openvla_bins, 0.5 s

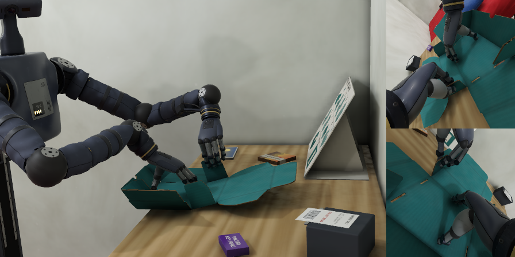R -54 187 1513, 10 97 21, 99 -9 -6, 96, tips 15 -14 121, 21 105 124, 4 106 125, -13 107 122, -28 104 102. L 55 107 1601, 20 96 18, 22 -22 95, 0, tips 14 -41 125, 21 -53 126, 3 -54 125, -13 -54 122, -27 -50 109. Base. Camera 510, -6 -98 -21

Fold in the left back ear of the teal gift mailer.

128 128 128 128 128 128 238 128 128 128 128 128 128 128 128 128 128 128 128 128 128 128 103 131 134 113 143 66 0 128 128 128 128 128 128 128 128 128 128 128 128 128 128 128 128 128 128
